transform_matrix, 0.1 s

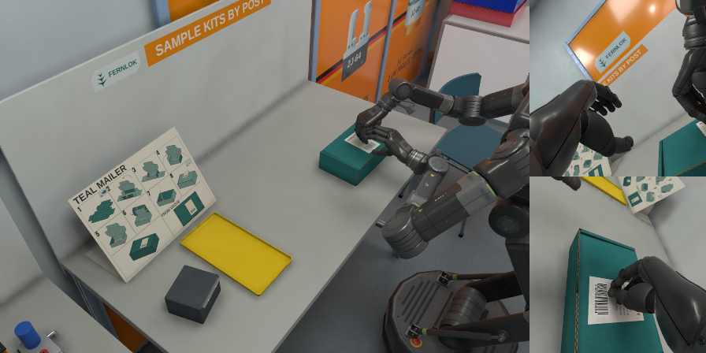R 516 -22 94, 4 7 -100, 51 86 8, 0, tips 14 58 120, 24 50 122, 3 47 122, -12 52 122, -28 55 109. L 436 110 201, 89 2 -46, -46 9 -88, 52, tips 15 -13 125, 21 -80 126, 4 -80 126, -13 -81 122, -28 -83 109. Base. Camera -29 1275 1125, 47 -58 -66, -79 -61 -2
right matrix: -0.859 0.510 0.040 0.516 0.512 0.856 0.073 -0.022 0.003 0.083 -0.997 0.094; gripper: 0.000; thumb: 0.014 0.058 0.120; index: 0.024 0.050 0.122; middle: 0.003 0.047 0.122; ring: -0.012 0.052 0.122; little: -0.028 0.055 0.109
left matrix: -0.019 -0.464 0.886 0.436 -0.996 0.087 0.025 0.110 -0.089 -0.881 -0.464 0.201; gripper: 0.052; thumb: 0.015 -0.013 0.125; index: 0.021 -0.080 0.126; middle: 0.004 -0.080 0.126; ring: -0.013 -0.081 0.122; little: -0.028 -0.083 0.109
base: 0.000 0.000 0.000

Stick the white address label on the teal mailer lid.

right matrix: -0.859 0.510 0.040 0.515 0.512 0.856 0.076 -0.036 0.004 0.085 -0.996 0.140; gripper: 0.043; thumb: 0.010 0.013 0.127; index: 0.026 0.081 0.123; middle: 0.001 0.080 0.126; ring: -0.014 0.079 0.122; little: -0.029 0.079 0.110
left matrix: -0.019 -0.464 0.886 0.437 -0.996 0.088 0.025 0.109 -0.090 -0.881 -0.464 0.201; ring: -0.013 -0.080 0.122
